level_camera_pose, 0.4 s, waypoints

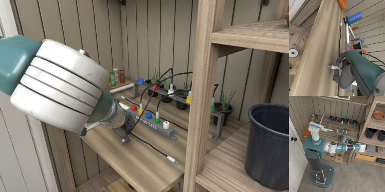R -67 464 647, 42 90 11, -24 0 97, 0, tips 16 35 106, 21 55 108, 6 43 67, -10 40 59, -21 40 54. Base. Camera 480, -1 41 91, 100 2 0
R483616412542590511476500597000t500500500i500500500m500500500r500500500l500500500 B500500500

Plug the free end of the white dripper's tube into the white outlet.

R483615412542590511476500597003t500497500i502502500m500500502r500500502l500500501
